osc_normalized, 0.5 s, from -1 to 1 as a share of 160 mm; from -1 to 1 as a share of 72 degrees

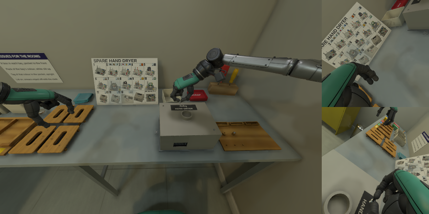R 540 -105 168, -1 7 -100, 1 100 7, 0, tips 17 35 107, 19 55 108, 7 45 66, -10 41 59, -22 41 53. L 424 358 198, 0 0 -100, -87 49 0, 64, tips 15 -8 125, 23 -86 126, 6 -87 126, -10 -41 66, -21 -39 60. Base. Camera 144 -3 483, 75 -3 -66, -3 -100 0

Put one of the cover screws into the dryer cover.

[0.147, 0.427, -0.200, 0.000, 0.000, 0.000, 1.00, 0.000, 0.000, 0.000, 0.000, 0.000, 0.000, 0.000, 0.000, 0.000, 0.000, 0.000, 0.000, 0.000, 0.000, 0.000, 0.000, 0.000, 0.000, 0.000, 0.000, 0.000, -0.33, 0.000, 0.000, 0.000, 0.000, 0.000, 0.000, 0.000, 0.000, 0.000, 0.000, 0.000, 0.000, 0.000, 0.000, 0.000, 0.000, 0.000, 0.000]
